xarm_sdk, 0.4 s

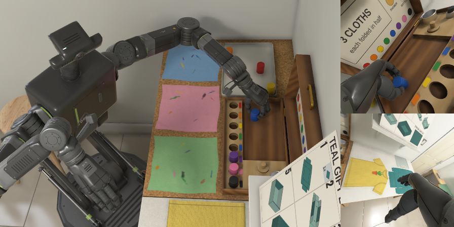R 476 -256 362, 0 0 -100, 100 0 0, 96, tips 15 -12 123, 21 106 124, 4 106 125, -13 107 122, -28 104 102. L 536 454 45, 0 0 -100, -98 -18 0, 26, tips 15 -24 125, 24 -65 126, 6 -66 125, -10 -43 56, -22 -42 51. Base. Camera 1087 -566 1433, -46 45 -77, 77 64 -8
right.set_servo_cartesian([476.2, -255.9, 361.7, -179.8, 0.0, 90.0])
right.set_gripper_position(850)
right.move_thumb(14.9, -12.0, 123.1)
right.move_index(21.1, 105.6, 124.2)
right.move_middle(3.9, 106.3, 125.3)
right.move_ring(-12.6, 106.7, 121.6)
right.move_little(-28.1, 104.4, 102.2)
left.set_servo_cartesian([536.5, 453.9, 45.1, -179.9, 0.1, -79.5])
left.set_gripper_position(233)
left.move_thumb(14.9, -24.0, 124.6)
left.move_index(24.2, -64.9, 126.1)
left.move_middle(6.2, -65.6, 124.9)
left.move_ring(-10.0, -42.6, 55.9)
left.move_little(-21.7, -41.7, 50.5)
base.move(0.0, 0.0, 0.0)

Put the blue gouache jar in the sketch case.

right.set_servo_cartesian([476.2, -255.8, 361.7, -179.9, -0.1, 90.0])
left.set_servo_cartesian([536.8, 451.4, 61.2, -179.9, 0.1, -79.5])
left.set_gripper_position(104)
left.move_thumb(17.8, -42.9, 119.6)
left.move_index(22.2, -53.7, 123.0)
left.move_middle(6.1, -58.7, 122.1)
left.move_ring(-10.4, -42.4, 55.9)
left.move_little(-21.3, -41.7, 50.4)
base.move(0.0, -0.1, 0.0)
